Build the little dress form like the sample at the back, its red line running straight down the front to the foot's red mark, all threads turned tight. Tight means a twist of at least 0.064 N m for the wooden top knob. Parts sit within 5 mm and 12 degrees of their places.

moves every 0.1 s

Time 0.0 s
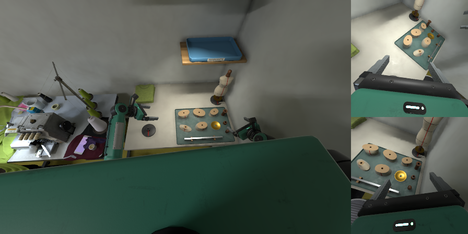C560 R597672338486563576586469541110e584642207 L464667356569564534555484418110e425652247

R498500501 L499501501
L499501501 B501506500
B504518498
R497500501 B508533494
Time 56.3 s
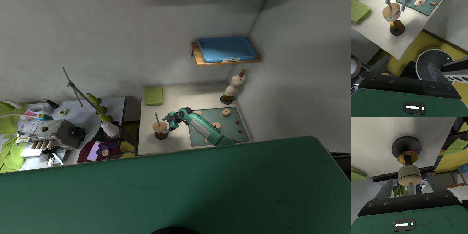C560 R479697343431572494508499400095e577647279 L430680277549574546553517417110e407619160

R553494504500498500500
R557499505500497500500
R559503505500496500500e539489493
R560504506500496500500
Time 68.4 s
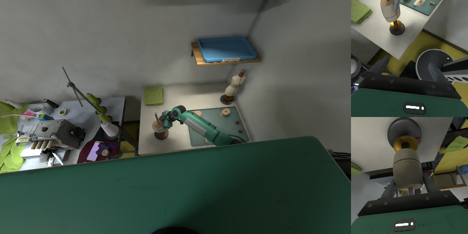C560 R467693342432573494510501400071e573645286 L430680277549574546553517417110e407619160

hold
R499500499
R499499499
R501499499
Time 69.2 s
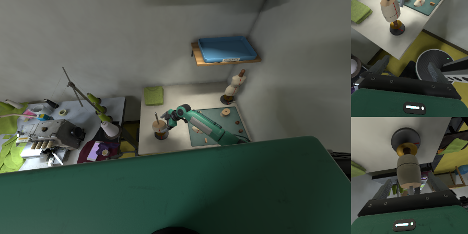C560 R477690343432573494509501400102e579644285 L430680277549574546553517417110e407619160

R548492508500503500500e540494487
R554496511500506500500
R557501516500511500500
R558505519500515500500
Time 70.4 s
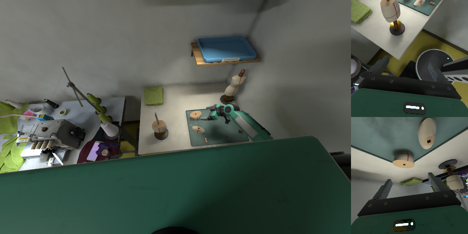C560 R556695369443574536447499415102e617633267 L429680277549574546553517417110e406619160

R560508520500517499500e510495492
R560507520500517499500e508494496
R561507520500517500500
R560509519500516500500
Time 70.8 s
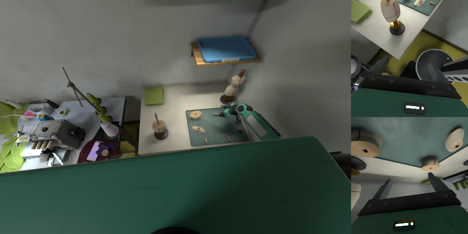C560 R583699379453574549427499432102e620631265 L429680277549574546553517417110e406619160

R555514518500513499500
R549520516500510499500
R537525512
R525528508501502499500
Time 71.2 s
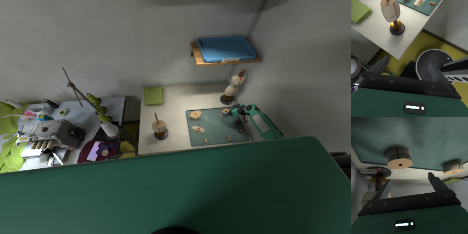C560 R604709386460574554419499441102e618631270 L429680277549574546553517417110e406619160

R513523504
R506516501
R502507499
hold
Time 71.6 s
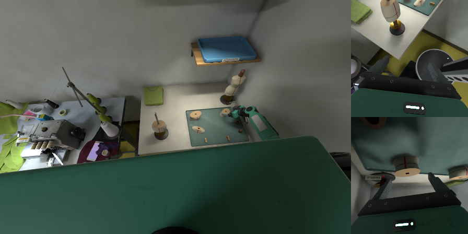C560 R607715386461574554419500441102e614633274 L429680277549574546553517417110e406619160

R499500499
hold
hold
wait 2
R499498498
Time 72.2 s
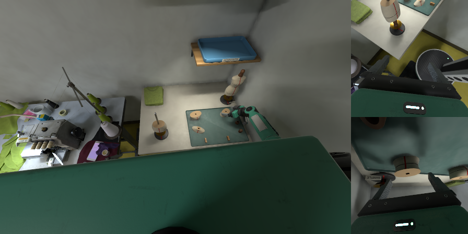C560 R607715387461574554419500441102e614633274 L429680277549574546553517417110e406619160

hold
R499498499
hold
hold
R499499498
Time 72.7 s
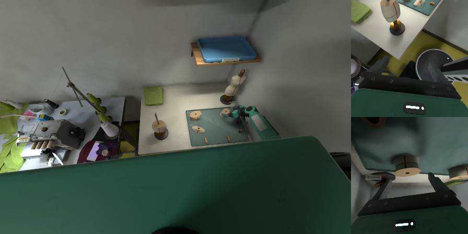C560 R607715387461574554419500441102e614633274 L429680277549574546553517417110e406619160

R499502499
R498507502
R497512504
R496516505500500500500
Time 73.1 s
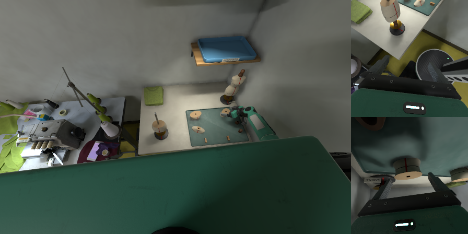C560 R607719388461574554419500441102e611634277 L429680277549574546553517417110e406619160

R497517504
R497513502
R498507500
hold
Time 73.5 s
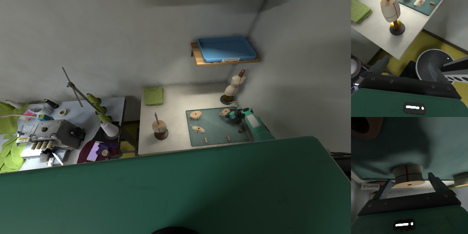C560 R606725389461574554419500441102e606635282 L429680276549574546553517417110e406619160

hold
hold
hold
R499498499500500500460
R499498499500500500460
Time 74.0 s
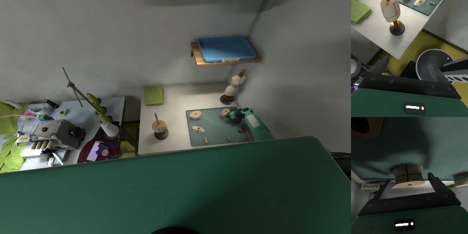C560 R606725390461574554419500441090e606635283 L429680277549574546553517417110e406619160

R499499498500500500460
R499499498500500500490
R499495498500500500490
R499488498500500500490
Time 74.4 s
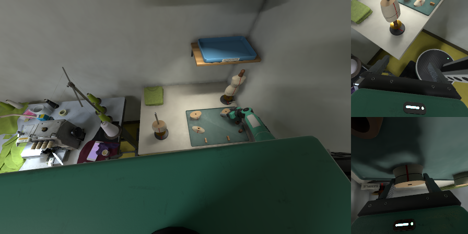C560 R606724390460574554419500441076e606635283 L429680277549574546553517417110e406619160

R499477498
R498467497
R493459496500501499500
R483454493
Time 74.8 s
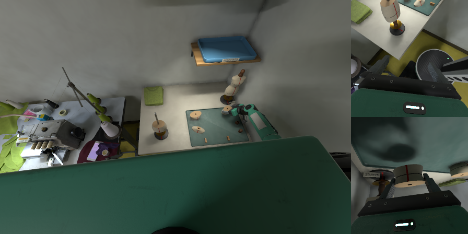C560 R605711389461574555419500442076e615632274 L429680276549574546553517417110e406619160

R471456489500503500500
R460462486500505501500
R452468483499506501500
R448471482499506500500
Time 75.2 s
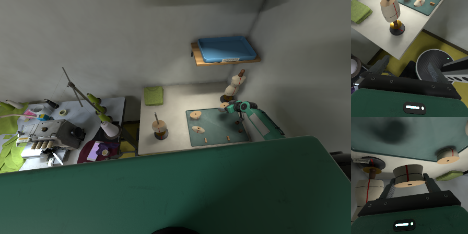C560 R589693384465574557415500448076e621630264 L429680277549574546553517417110e406619160

R448472482500506500500
R448472483500506501500
R448472483500506501500e477519487
R449473482500506500500
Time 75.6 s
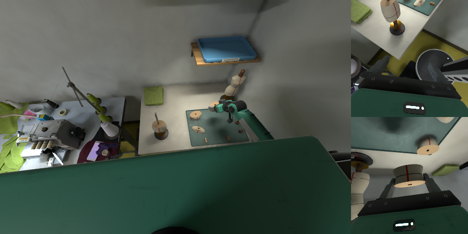C560 R566680377470574560410499456076e614637258 L429680277549574546553517417110e406619160

R449473482500507500500
R449473483500507500500
R449472483500506500500
R450472483500506500500
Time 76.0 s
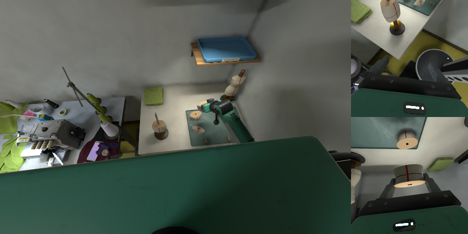C560 R547669370476574562407499464076e598646256 L429680277549574546553517417110e406619160

R450473483500506500500
R449473482500506500500
R449473482500506500500
R449472483500506500500
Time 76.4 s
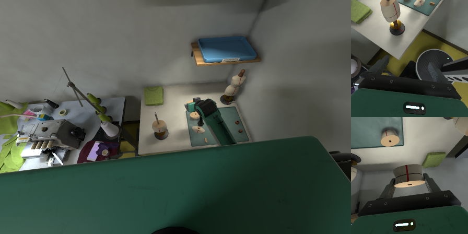C560 R522655362482574565403499475076e578652258 L429680277549574546553517417110e407619160

R449473483500506500500
R449473483500506500500
R449476482500506500500
R448481482500506500500
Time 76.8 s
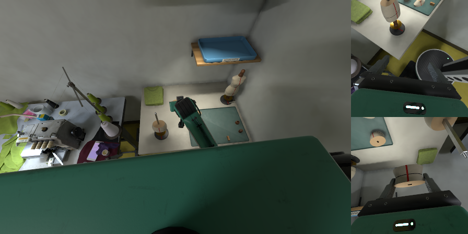C560 R500643354489574566401499484076e555653261 L430680277549574546553517417110e407619160

R448487482500505500500
R449493482500504500500
R454499483500503500500e483496508
R460501486e500496522
